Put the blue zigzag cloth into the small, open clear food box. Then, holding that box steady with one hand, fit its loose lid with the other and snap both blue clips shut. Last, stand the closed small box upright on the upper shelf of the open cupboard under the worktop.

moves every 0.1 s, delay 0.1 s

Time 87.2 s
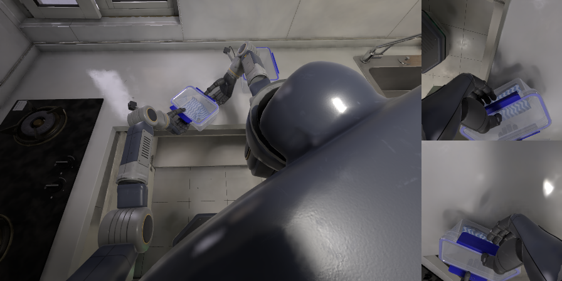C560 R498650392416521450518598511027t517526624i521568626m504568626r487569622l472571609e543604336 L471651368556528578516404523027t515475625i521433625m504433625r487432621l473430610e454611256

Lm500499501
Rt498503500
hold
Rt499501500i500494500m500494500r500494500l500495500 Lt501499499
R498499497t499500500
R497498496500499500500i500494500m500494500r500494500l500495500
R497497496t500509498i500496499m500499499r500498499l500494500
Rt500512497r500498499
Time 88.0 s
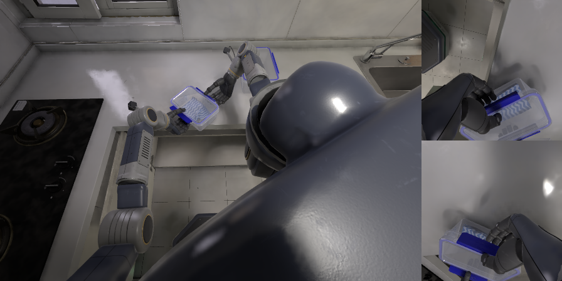C560 R498650392416521450518598511024t516525625i521563626m504564626r487564622l472566609e543604336 L471651367556528578516404522026t515474624i521433625m504433625r487432621l473430610e454611256

Rt500515497i500496499m500498499l500495500 Lm500499501
Rt500514497i500495498m500496499l501499500
R498499497500500499500t500515497i500493498l501498500 Lt500499500m501498501
Rt500516496m500496498 L502500500
R498499496500500499500t501517496i499493498
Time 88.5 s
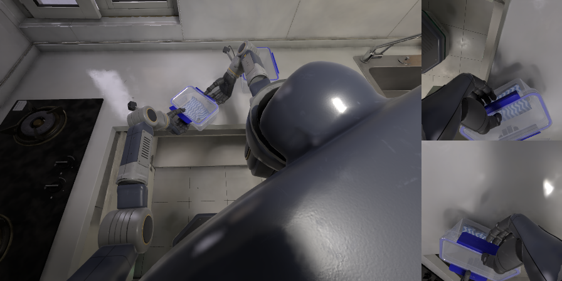C560 R497649392417521449518598511022t516527625i521563625m504564626r487565622l473563610e543604336 L471651367556528578517404522026t515474624i521433625m504433625r487432621l473430610e454611256

R498499497501500498500t501518495i499492497m500495498l500498499
R499498498503500495500
R500498498505500491500t501520494i500491497r501497499l499498499 Lm499499501
R500497498506500489500t501521494m501494498r501496499l499499500e499507495 Lm499500501
R500496498507500488500t501522493i499490497m501493497l499500500 Lt500499500
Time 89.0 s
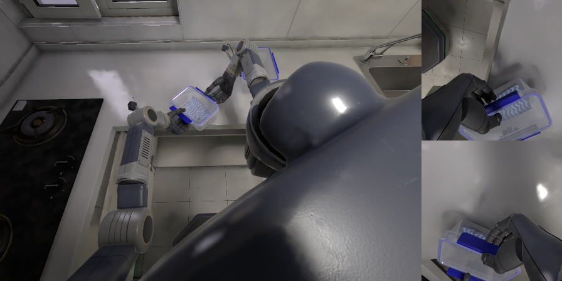C560 R498649392418530451525596516021t516527624i521563625m503565626r487566622l473562609e544605334 L471651367556528578516404522027t515474624i521433625m505432625r487432621l473430610e454611256

R500496498507499488500i499494498m501492496r500494498l501499500 Lt501498501
R501496499506499488500
R500497499506500489500t502517495i500496499m500492497r500493497
R500498499506501490500t502516495i500498500m500493498r500497499 Lm500501500
R501498499506500490500
